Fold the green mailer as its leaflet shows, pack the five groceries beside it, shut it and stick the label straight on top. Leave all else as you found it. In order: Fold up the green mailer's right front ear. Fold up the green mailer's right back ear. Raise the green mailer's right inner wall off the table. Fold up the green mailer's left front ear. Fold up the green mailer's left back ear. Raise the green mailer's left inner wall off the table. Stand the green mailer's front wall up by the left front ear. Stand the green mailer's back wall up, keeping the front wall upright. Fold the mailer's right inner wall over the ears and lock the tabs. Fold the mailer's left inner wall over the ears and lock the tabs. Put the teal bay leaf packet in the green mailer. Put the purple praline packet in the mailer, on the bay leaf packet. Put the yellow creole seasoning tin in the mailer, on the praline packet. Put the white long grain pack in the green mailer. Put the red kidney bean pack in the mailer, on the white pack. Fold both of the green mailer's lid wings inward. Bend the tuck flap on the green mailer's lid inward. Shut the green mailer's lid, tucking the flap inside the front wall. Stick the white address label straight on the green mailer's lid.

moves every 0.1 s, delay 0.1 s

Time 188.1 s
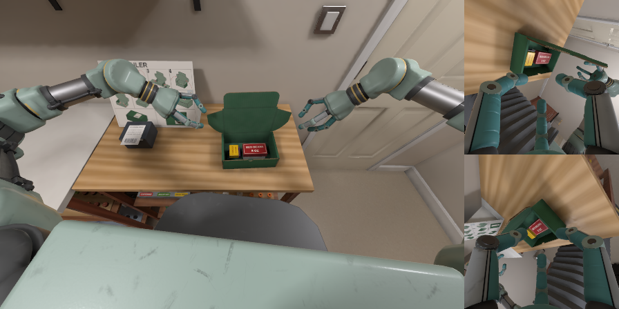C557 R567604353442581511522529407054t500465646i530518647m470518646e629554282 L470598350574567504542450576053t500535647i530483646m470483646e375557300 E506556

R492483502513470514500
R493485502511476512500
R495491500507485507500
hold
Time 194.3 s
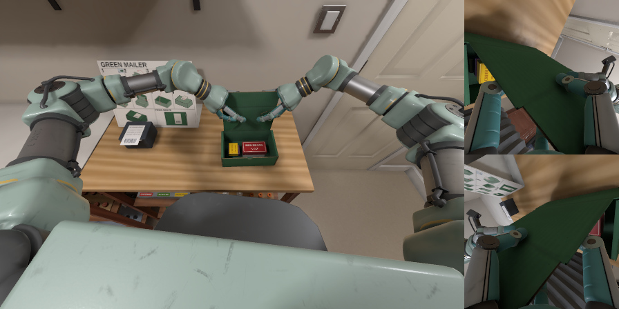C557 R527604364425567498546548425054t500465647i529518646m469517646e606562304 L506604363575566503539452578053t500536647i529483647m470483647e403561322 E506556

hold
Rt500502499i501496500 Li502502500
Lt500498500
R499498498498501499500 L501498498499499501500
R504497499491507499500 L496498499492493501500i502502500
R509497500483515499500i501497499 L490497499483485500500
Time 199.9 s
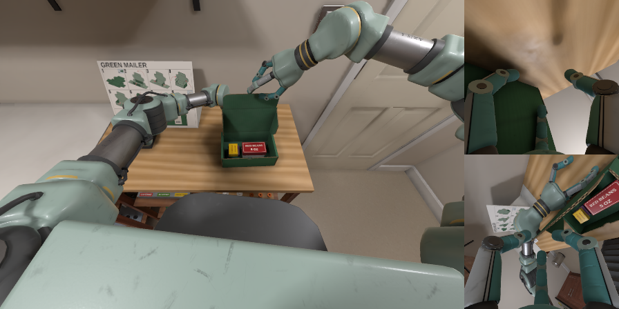C557 R519577363440574531503541409038t500473646i523514647m477513647e609540301 L522642381560580502504495600083t500550647i543475646m457475647e440575330 E506556

R497533508495500500500t500505500i495497500m505497500
R498522504t500505500i495497500m505497500
R499510500499500500500t500505500i495497500m505497500 Lm500499500
R499501497501500500500t500505500i495497499m505497499
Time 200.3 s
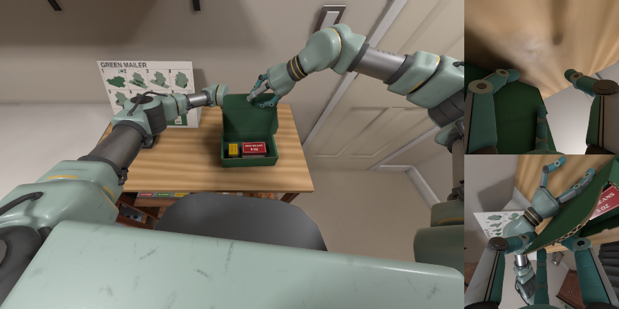C557 R518588366440576527503535406024t500479646i517510647m483510647e607546303 L522642381560580502504495600084t500550647i543475646m456475647e440575330 E506556

R499498495502500500500t500505500i495497499m505497499
R500499493504500500500t500505500i495497500m505497500
R500500491506500500500t500505500m504498500
R500501489507500500500t500503500i496497500m504498500
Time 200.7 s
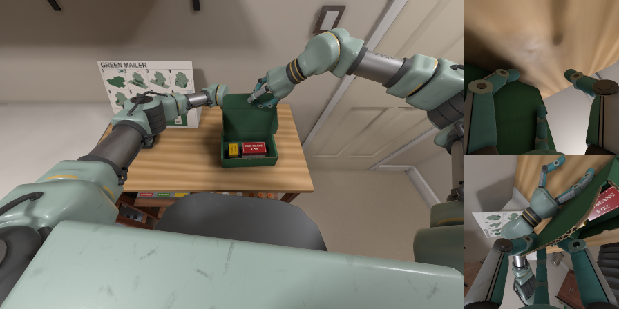C557 R518588365440575528503537407012t500485647i512507647m489507647e608546303 L522642381560580502504495600084t500550647i543475646m456475647e440575330 E506556

R500501488508500500500t500499500i495497500m505497500 L499498498
R500501488508500500500i495496499 Lm500501500
R500501488508500500500i495496499m505497500
R499501488508500500500t500513494i488493491m512493491
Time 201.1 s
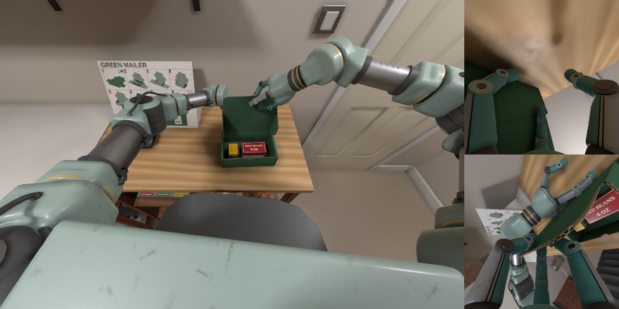C557 R519589362440572535503546411006t500485647i508505647m493504647e611547300 L522642380560580502504495600084t500550647i543475646m456474647e439575330 E506556

R499502487509500500500t500523488i476487481m523487481e507503494
R500506482515500500500t500530481i469482470m530484470e513506489
R500509475521500501500t500528482i470482472m529485472
R501512472525500501500
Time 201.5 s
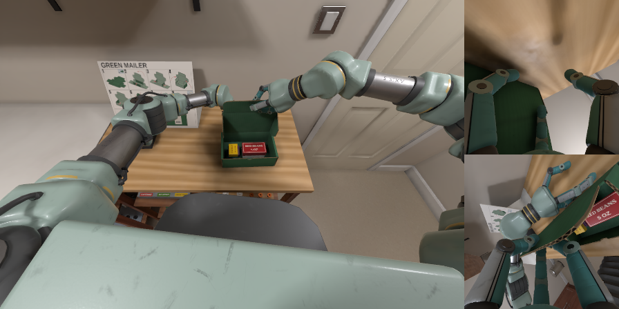C557 R519591358440567543503556417000t500488646i505504646m495502646e615549297 L522642381560580502504495600084t500550647i543475646m456475647e440576330 E506556

R500512477525500501500
R499510485523500501500e509548485
R498507492518500501500e504553486
R498506495513500501500e499556486
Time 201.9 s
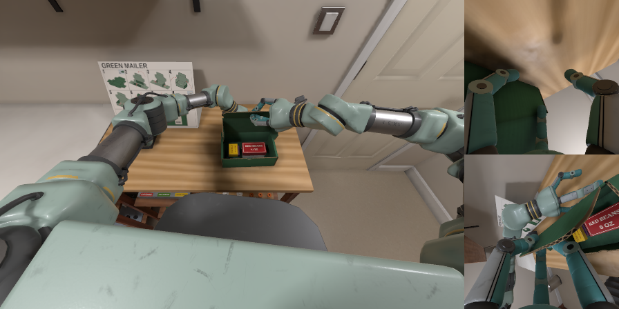C557 R519594350439551561503578437000t500488646i504504645m495502645e620560291 L522642381560580502504495600084t500550647i543475646m456475647e440576330 E506556

R494504496511499501500e491567484
R494504496510499501500e483582478
R495504497511500501500e470597471
R499504498511501501500e455605462
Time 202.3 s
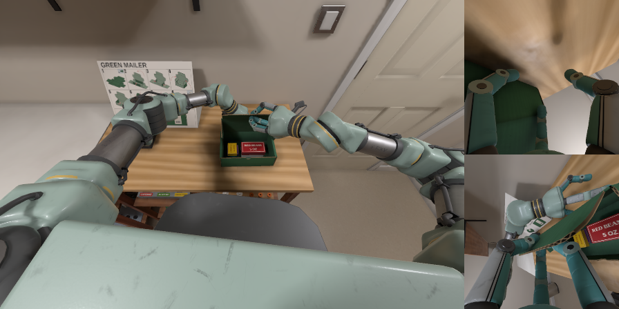C557 R517594349438541566503586449000t500488646i504504645m495502645e618582285 L522642381560580502504495600084t500550647i543475646m456475647e439575330 E506556

R501506498512501501500m530484473e441603457
R502508499512501501500e433591455
R503510500512502501500e439570457
R502510501512502500500e455547463
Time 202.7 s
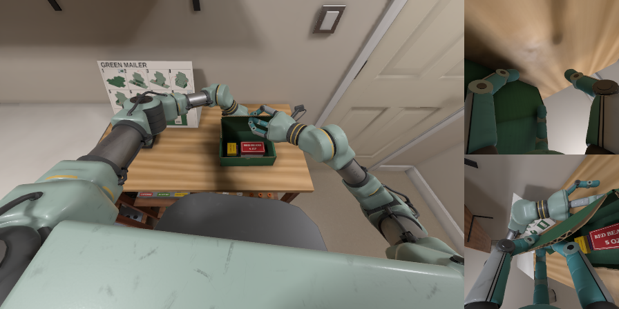C557 R518595348437532571502592461000t500487647i503505645m494502645e602615272 L522641381560580502504495600084t500550647i543475646m456475647e440575330 E506556

R502513504516501501500e471532462
R502519506523501501500e481526457
R501526510528501502500e484524454 Li501499500
R501530513530501502500e487517462
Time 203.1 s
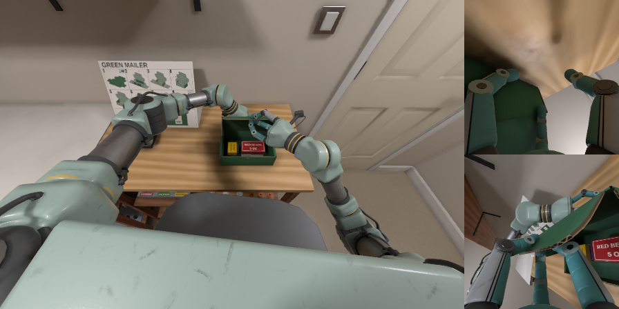C557 R518598349437516576501598480000t500487647i504503645m494501645e590629260 L523642381560580502504494600084t500550647i543476646m456475647e440575331 E506556

R501529517529501502500e500505481
R501527520526501502500e519490505 Li500499500
R502523518518502501500e526483518
R503517513509502500500 Li500499500m500498500
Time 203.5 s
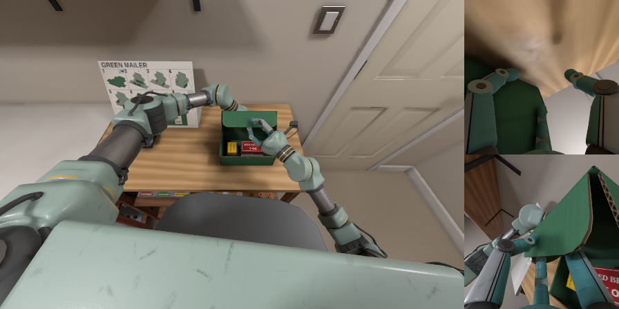C557 R518605354437487577499599516000t500489646i505501645m496502645e590632251 L522641381560580502504495600084t500550647i544475646m457476647e440575331 E506556

hold
hold
hold
Rm527482473
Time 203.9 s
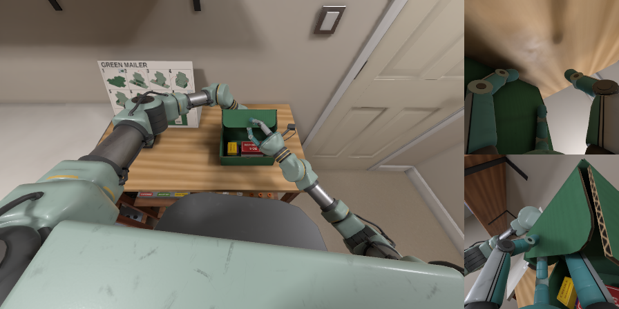C557 R518608357438479576499597526000t500489646i506501645m497503645e595628255 L523641381560580501505496600084t500550647i543475646m457476647e441575330 E506556

Rt500526484 Lm500498500
hold
R501501499494501500500t500514493i483492488m515490488
R500494497487501499500t500500499i499500500m501500500 Lm500497500
R499488493481502499500t500499500i501501500m499501500
R499484492478502499500t500498500i502501500m498501500
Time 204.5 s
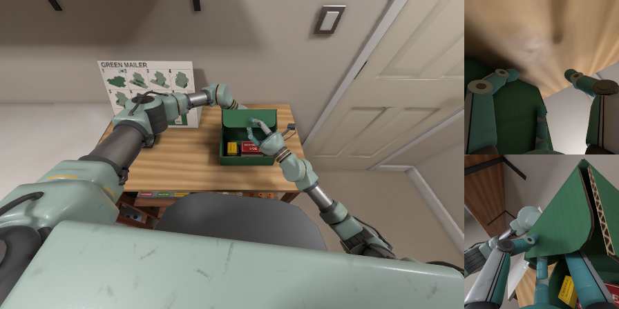C557 R518607356439483577499598521001t500487646i507501646m496504645e591631253 L522641381560580501504496600084t500550647i543475646m457475647e441575330 E506556

R498482491478503499500t500497500i502501499m497501499
R498481492478503499500t500492500i508506500m491505500
R502481489479502500500t500482500i515511501m483509501
R509483484480501500500t500474499i521514501m477513501
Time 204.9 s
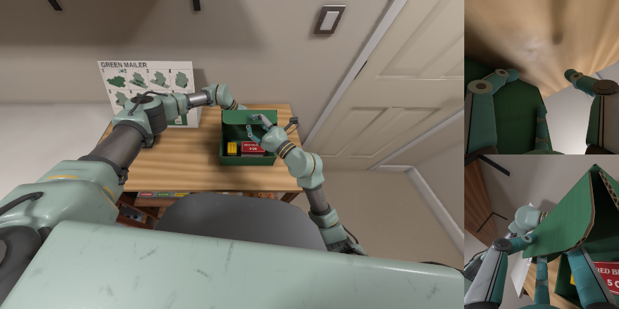C557 R517602354441504580500600496010t500482646i510503646m492506645e577636251 L523641381560580501504495600084t500550647i543475646m457475647e440575330 E506556

R516484479482499501500t500473499i524515500m474514501
R519485476483498501500t500480500i522514500m477513501e535482518
R519486475483498501500t500491501m485508500e541477519
R519486475483498500500t500498501e540475520
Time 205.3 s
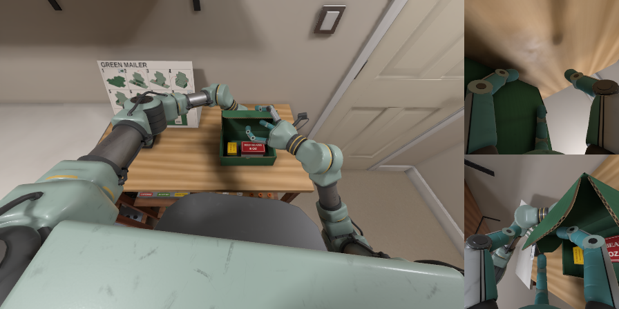C557 R522597347440521577499596473071t500452646i536520647m465521647e583633258 L522642381560580501504495600084t500550647i543475646m456474647e440575330 E506556

R519486483482498498500
R521485496481498494500 Lm501499500
R523485508480499491500
R524484513480499489500
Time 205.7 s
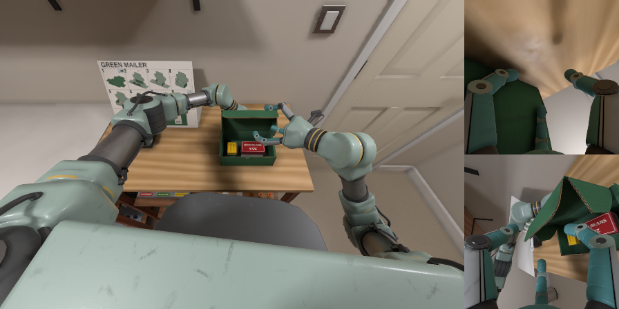C557 R529593341439538570502588453084t500450647i543525647m457525647e596622267 L522641381560580502504495600084t500550647i543475646m457474647e440575330 E506556

R523484514480499489500
R523484514480499489500 Lm500500499
R521485515480499490500
R516488517480499491500
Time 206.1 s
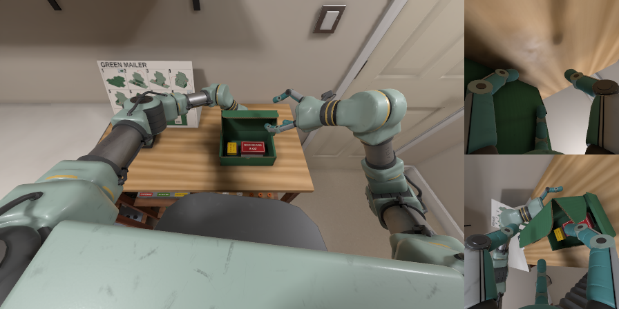C557 R537589346445562557513573433084t500450647i543525647m457525647e607603282 L522642381560580502504495600084t500550647i543475646m457474647e440575330 E506556

R508492520479499494500
R501496522478499497500 Lm499500500
R496499523478500499500 Lm499500501
R494502522478500500500
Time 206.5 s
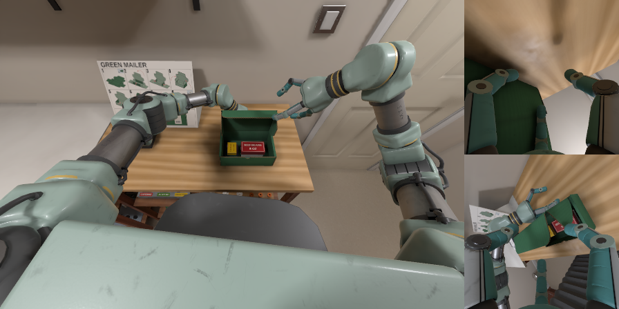C557 R542587353450578538519552417084t500450647i543525647m457525647e608587293 L522642381560580502504495600084t500550647i543475646m457475646e439575330 E506556

R494505521478500500500
R494509518478500500500
R495512516478500500500
R495515514478500500500e473482522
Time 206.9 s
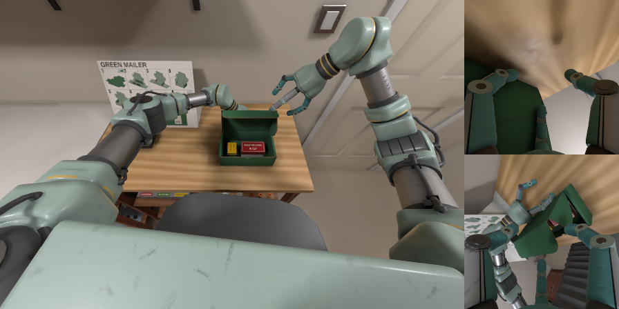C557 R540589360450585514519527406084t500450647i543525647m457525647e601578302 L522641380560580502504495600085t500550647i543475646m456475647e439575330 E506556

R496513511482500500500
hold
R499502501496501499500
hold
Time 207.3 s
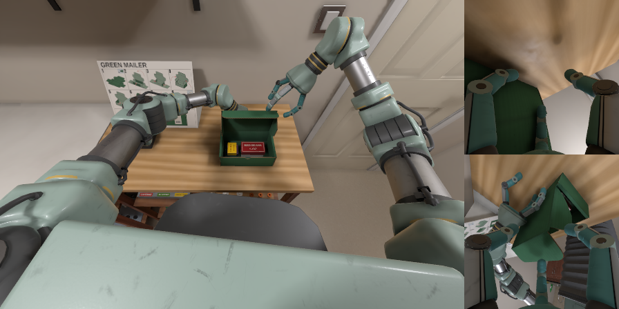C557 R539594364450586494519505402084t500450647i543525647m457525647e594573308 L522642380560580502504495600084t500550647i543475646m456475647e440575329 E506556

hold
hold
R499506492
R500513485
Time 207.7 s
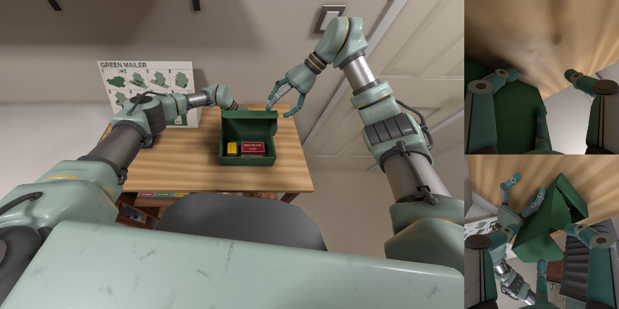C557 R539594364450587494518504402084t500450647i543525647m457525647e594573308 L522642380560580502504495600084t500550647i543475646m456475647e439575330 E506556

R500519477
R500520472
R499521470
R499522469
